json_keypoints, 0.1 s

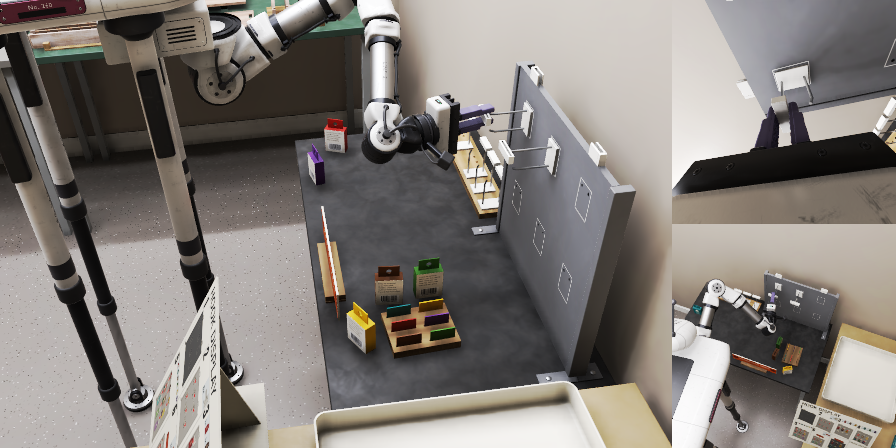R 726 -276 1090, 99 12 1, 1 1 -100, 15. Base. Camera 173 -1351 1769, 17 76 -62, 97 -26 -5
{"arm": {"points": [606.8, -290.1, 1088.6, 725.7, -276.0, 1107.5, 726.1, -275.6, 1072.6]}, "base": [0.0, 0.0, 0.000]}

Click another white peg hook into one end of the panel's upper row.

{"arm": {"points": [606.3, -287.9, 1087.4, 725.2, -274.9, 1118.0, 725.9, -274.3, 1060.1]}, "base": [0.1, 0.0, 0.000]}
